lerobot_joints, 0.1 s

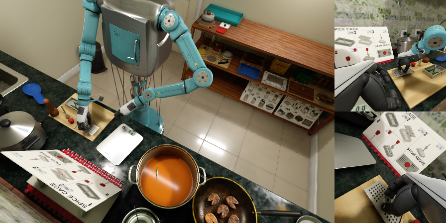R joints 31 1 -46 66 4 -53 34, 511 -4 894, 0 5 -100, 97 24 1, 20, tips 15 30 125, 23 65 125, 7 65 125. L joints 39 59 -82 115 7 -22 103, 372 129 979, -4 -64 -77, -100 7 -1, 12, tips 18 -28 107, 18 -66 108, 6 -43 74. Torso joints 479. Base. Camera 828 612 1841, -55 -23 -80, -49 87 9
{"right_j1.pos": 31.5, "right_j2.pos": 1.2, "right_j3.pos": -46.4, "right_j4.pos": 66.2, "right_j5.pos": 4.1, "right_j6.pos": -53.4, "right_j7.pos": 34.3, "right_grip.pos": 21, "right_thumb_x.pos": 15.1, "right_thumb_y.pos": 29.9, "right_thumb_z.pos": 124.7, "right_index_x.pos": 23.4, "right_index_y.pos": 65.1, "right_index_z.pos": 125.2, "right_middle_x.pos": 6.7, "right_middle_y.pos": 65.2, "right_middle_z.pos": 124.9, "left_j1.pos": 38.9, "left_j2.pos": 59.4, "left_j3.pos": -82.5, "left_j4.pos": 115.1, "left_j5.pos": 7.4, "left_j6.pos": -22.1, "left_j7.pos": 103.4, "left_grip.pos": 12, "left_thumb_x.pos": 17.6, "left_thumb_y.pos": -27.8, "left_thumb_z.pos": 106.5, "left_index_x.pos": 17.6, "left_index_y.pos": -66.0, "left_index_z.pos": 107.7, "left_middle_x.pos": 6.5, "left_middle_y.pos": -43.3, "left_middle_z.pos": 73.7, "t1.pos": 479.5, "forward.pos": 0.0, "left.pos": 0.0, "turn_left.pos": 0.0}

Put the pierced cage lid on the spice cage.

{"right_j1.pos": 31.5, "right_j2.pos": 1.2, "right_j3.pos": -46.4, "right_j4.pos": 66.1, "right_j5.pos": 4.1, "right_j6.pos": -53.3, "right_j7.pos": 34.3, "right_grip.pos": 13, "right_thumb_x.pos": 15.0, "right_thumb_y.pos": 34.9, "right_thumb_z.pos": 123.7, "right_index_x.pos": 23.4, "right_index_y.pos": 61.1, "right_index_z.pos": 125.2, "right_middle_x.pos": 6.7, "right_middle_y.pos": 61.2, "right_middle_z.pos": 124.9, "left_j1.pos": 38.9, "left_j2.pos": 59.4, "left_j3.pos": -82.5, "left_j4.pos": 115.1, "left_j5.pos": 7.5, "left_j6.pos": -22.0, "left_j7.pos": 103.4, "left_grip.pos": 13, "left_thumb_x.pos": 17.7, "left_thumb_y.pos": -27.2, "left_thumb_z.pos": 105.9, "left_index_x.pos": 17.7, "left_index_y.pos": -66.2, "left_index_z.pos": 107.8, "left_middle_x.pos": 6.4, "left_middle_y.pos": -43.7, "left_middle_z.pos": 73.5, "t1.pos": 479.4, "forward.pos": 0.0, "left.pos": 0.0, "turn_left.pos": 0.0}
